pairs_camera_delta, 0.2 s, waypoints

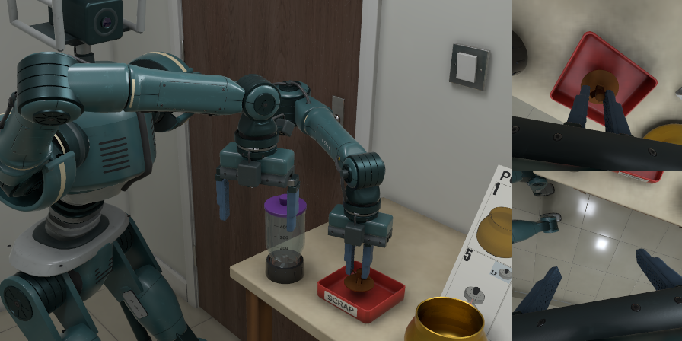R 3 77 1102, 1 91 42, 94 14 -31, 106. L 196 189 1279, 1 91 42, 90 17 -41, 21. Base. Camera 781, -1 -90 -43

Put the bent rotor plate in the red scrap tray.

R: position x=+0 y=+0 z=+0 rotation rx=-0.1 ry=-0.2 rz=+0.0 | L: position x=+1 y=+14 z=+7 rotation rx=+0.0 ry=+0.0 rz=-0.1 grip=-14 | base forward=+0 left=+0 turn_left=+0.0
